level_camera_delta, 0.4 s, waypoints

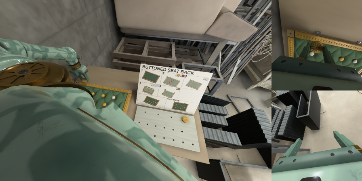R 397 822 -380, 71 68 22, 10 21 -97, 110. L -395 518 480, 1 100 0, 98 -1 -20, 42. Base. Head 43 54. Camera 1478, 0 81 58, 100 0 0

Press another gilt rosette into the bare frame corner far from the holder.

R500500500 L398500542500500501490 B500500500
